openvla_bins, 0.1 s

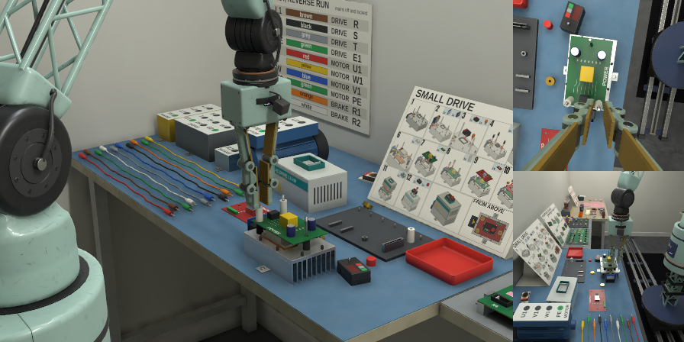R 5 48 1611, 3 94 34, -83 21 -51, 20. Base. Camera 734, -3 -94 -34

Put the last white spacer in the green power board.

132 125 127 128 128 128 29 128 128 128
